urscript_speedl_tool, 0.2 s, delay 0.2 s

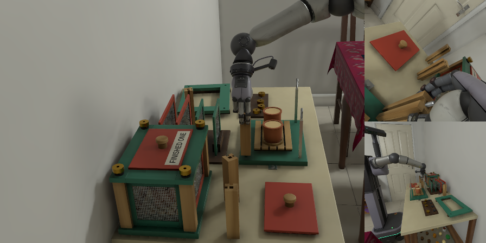R 129 519 1049, -1 100 0, -21 0 -98, 22, tips 12 21 104, 20 55 105, 5 55 105, -8 36 47. Base. Camera 661, -4 44 90, 100 9 0

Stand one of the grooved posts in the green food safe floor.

speedl(in_tool([0.000, 0.000, 0.004, 0.00, 0.00, 0.00]), a=5)
rq_move(234)
set_thumb([0.000, 0.000, 0.000])
set_index([0.000, 0.000, 0.000])
set_middle([0.000, 0.000, 0.000])
set_ring([0.000, 0.000, 0.000])
set_base([0.000, 0.000, 0.00])
